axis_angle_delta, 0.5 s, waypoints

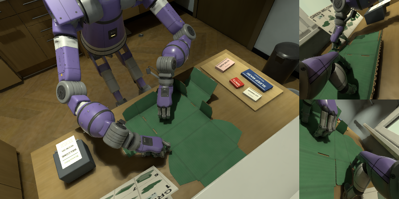R 641 -169 4, 19 4 -98, 50 86 13, 35, tips 14 12 109, 15 80 110, 6 43 74, -10 40 66. L 494 -26 17, 0 -1 -100, -74 67 -1, 52, tips 14 -12 124, 21 -82 125, 4 -76 124, -12 -81 122. Base. Camera 874 -295 722, -53 29 -79, 58 81 -9

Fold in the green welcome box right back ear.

right position: 0.1 0.6 1.8; rotation: 1.00 -0.02 0.01 8.2; gripper: 3.3; thumb: 0.3 0.2 0.0; index: 0.0 0.0 0.0; middle: 0.0 0.0 0.0; ring: 0.0 0.0 0.0
left position: -0.1 0.3 -1.5; rotation: 0.82 0.52 0.26 0.5; gripper: 3.7; thumb: 0.1 -0.5 0.0; index: 0.0 0.4 0.0; middle: 0.0 -0.2 0.1; ring: 0.0 0.0 0.0
base: 0.0 0.0 0.0
